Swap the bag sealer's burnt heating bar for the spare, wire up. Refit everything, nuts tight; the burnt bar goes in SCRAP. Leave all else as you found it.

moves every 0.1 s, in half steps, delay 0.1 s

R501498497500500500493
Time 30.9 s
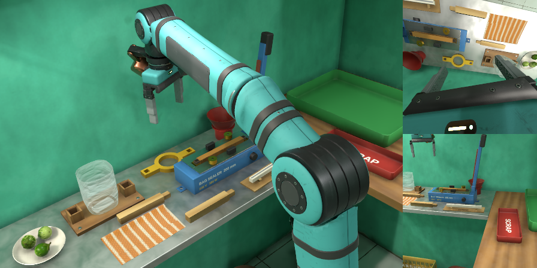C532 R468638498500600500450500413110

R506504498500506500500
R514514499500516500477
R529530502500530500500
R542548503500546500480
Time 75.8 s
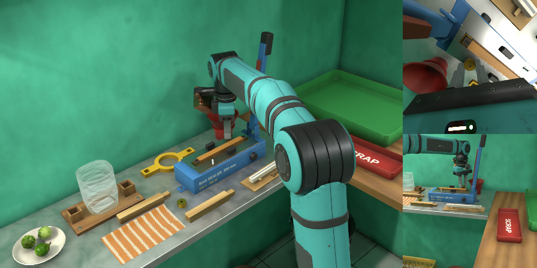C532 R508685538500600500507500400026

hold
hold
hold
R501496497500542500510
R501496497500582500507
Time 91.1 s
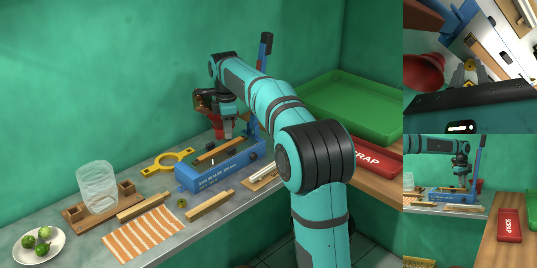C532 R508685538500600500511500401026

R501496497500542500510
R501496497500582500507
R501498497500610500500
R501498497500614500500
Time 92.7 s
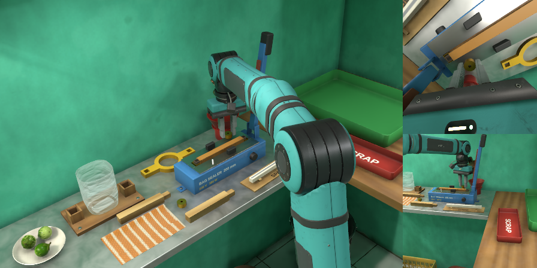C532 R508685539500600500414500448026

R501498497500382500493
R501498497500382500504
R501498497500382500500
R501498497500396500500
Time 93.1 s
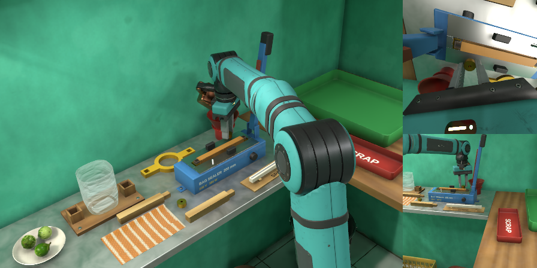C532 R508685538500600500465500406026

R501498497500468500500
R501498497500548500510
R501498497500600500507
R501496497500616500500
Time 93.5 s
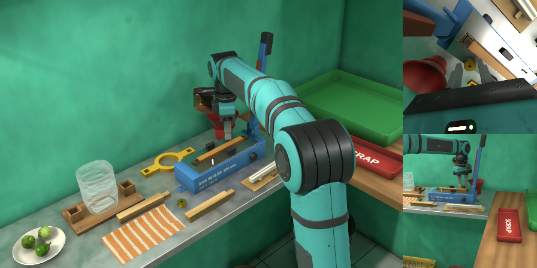C532 R508685539500600500484500401036

R501496497500618500500
R501496497502618499500
R501496497502618499500
R501496497502618499500
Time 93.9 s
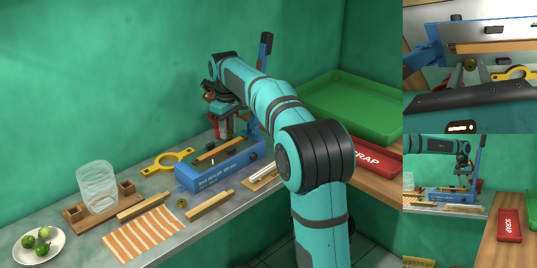C532 R508685539500600500426500433033

R501496497500618500500
R499498498500604500500
R499498498500532500500
R501498497500452500487
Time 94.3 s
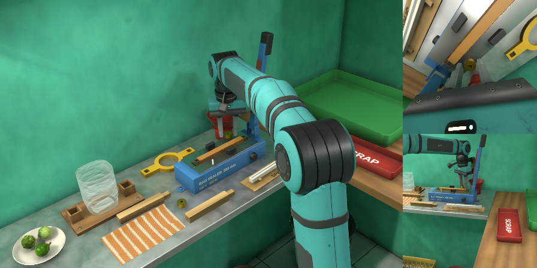C532 R508685539500600500400500501033

R501496497500398500500
R501496497500384500500
R501496497501382502500
R501496497501382502500
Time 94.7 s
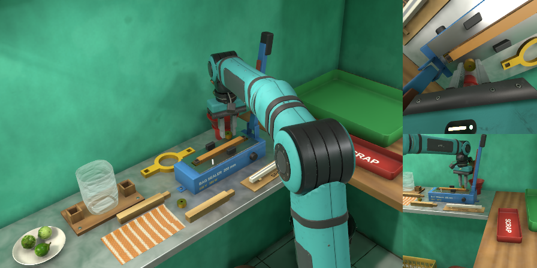C532 R508685539500600500415500448026

R501496497500382500493
R501496497500382500504
R501496497500382500500
R501496497500396500500
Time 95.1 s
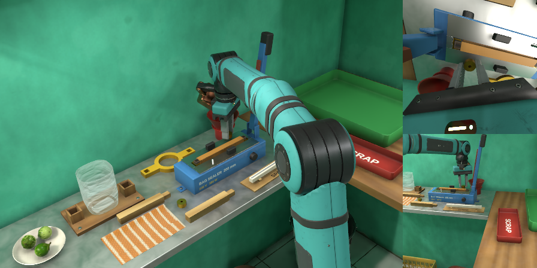C532 R508685538500600500475500403026

R501496497500466500500
R501496497500548500510
R501496497500602500507
R501498497500616500500
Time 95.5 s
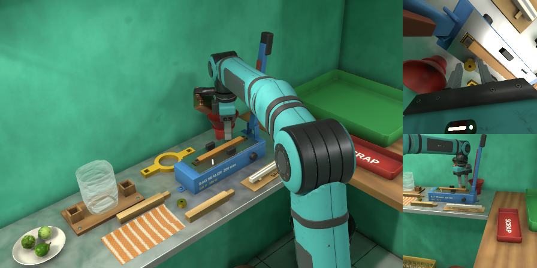C532 R508685538500600500484500401036

R501498497500618500500
R501496497502618499500
R501496497502618499500
R501496497502618499500
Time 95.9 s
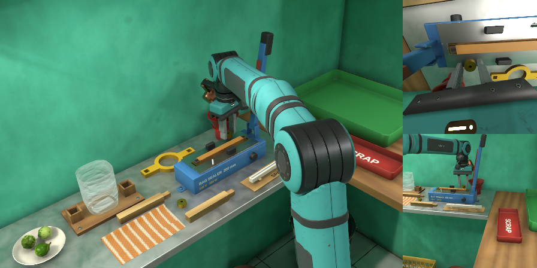C532 R508685539500600500426500433033

R501498497500618500500
R499498498500604500500
R499498498500532500500
R499496498500452500487
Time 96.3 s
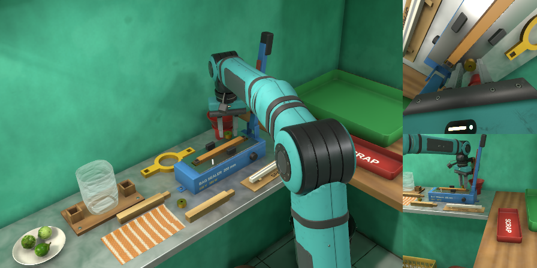C532 R508685539500600500400500501033

R501496497500398500500
R501496497500384500500
R501496497500382500500
R501496497500382500500
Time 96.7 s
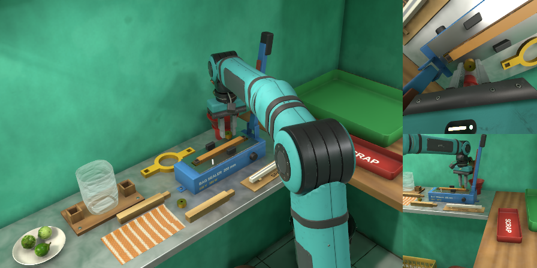C532 R508685539500600500414500448026

R501496497500382500493
R501496497501382502504
R501496497501382502500
R501496497500396500500
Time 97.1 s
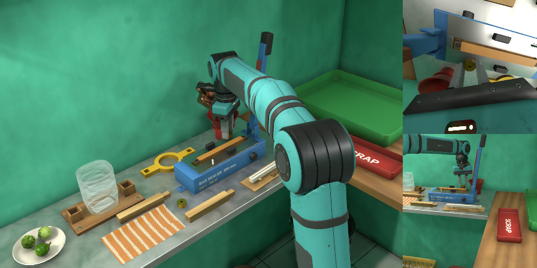C532 R508685538500600500475500403026

R501496497500466500500
R501496497500544500510
R501496497500596500507
R501498497500612500500
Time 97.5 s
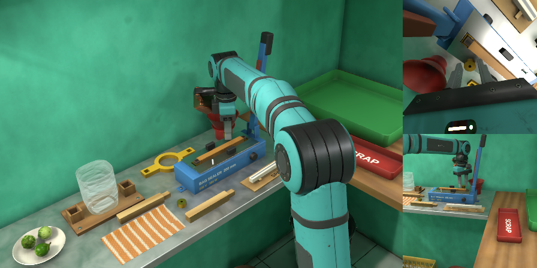C532 R508685538500600500494500400036

R501498497500614500500
R501498497500614500500
R501496497500614500500
R501496497502614499500
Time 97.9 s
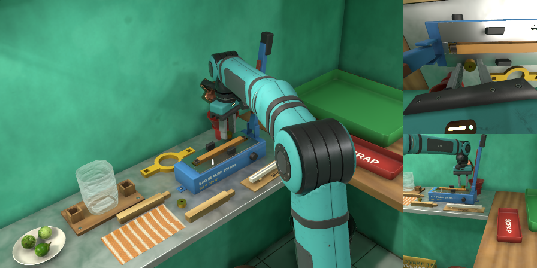C532 R508685538500600500422499437033

R501496497502614499500
R499498498500606500500
R499498498500572500500
R501498497500534500500
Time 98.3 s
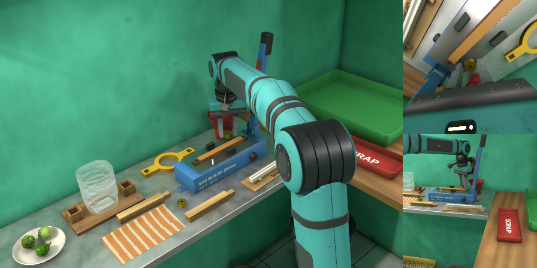C532 R508685539500600500400500503033

hold
hold
hold
R499496498500458500487
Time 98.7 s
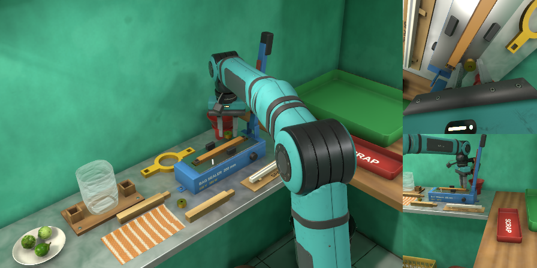C532 R508685538500600500401500511033

R499496498500418500500
R501496497500390500500
R501496497500386500500
R501496497500386500493
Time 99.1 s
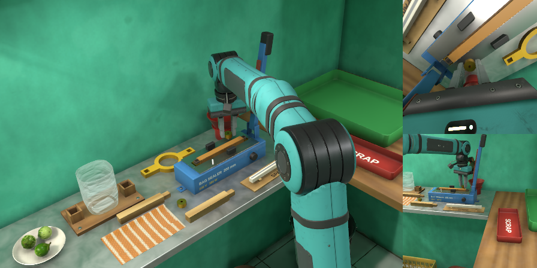C532 R508685538500600500405500469026

R501498497500386500504
R501498497500386500500
R501498497500386500500
R501498497500386500500
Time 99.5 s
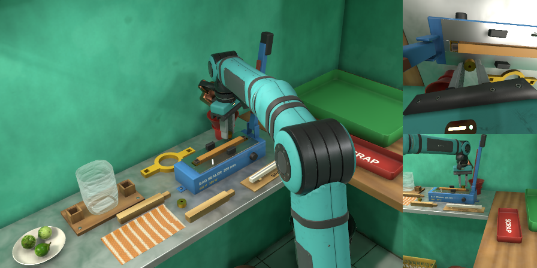C532 R508685538500600500459500409026

R501498497500400500500
R501498497500470500500
R501498497500550500510
R501498497500602500507
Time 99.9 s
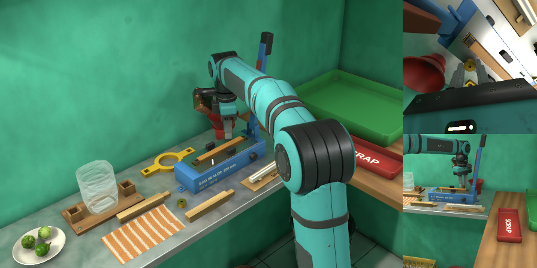C532 R508685538500600500501500400035

R501496497500616500500
R501496497502618499500
R501496497502618499500
R499496498500618500500
